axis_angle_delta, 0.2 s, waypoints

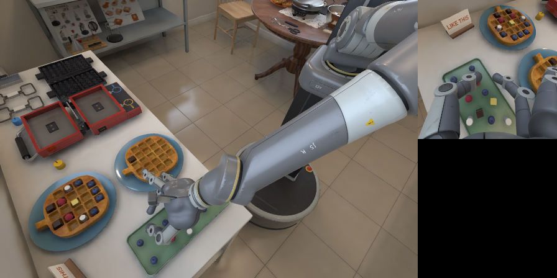R 763 -200 72, 45 -51 -74, -70 -71 7, 22, tips 0 -24 176, 30 122 159, 0 21 178, -30 125 157. Camera 823 -2 635, -51 -34 -79, -60 80 5

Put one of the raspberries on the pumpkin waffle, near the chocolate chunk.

position: 1.2 2.1 -1.5; rotation: -0.32 -0.08 -0.94 2.1; gripper: 2.2; thumb: 0.0 0.0 0.0; index: 0.0 0.4 -0.4; middle: 0.0 0.0 0.0; ring: 0.0 0.1 0.0
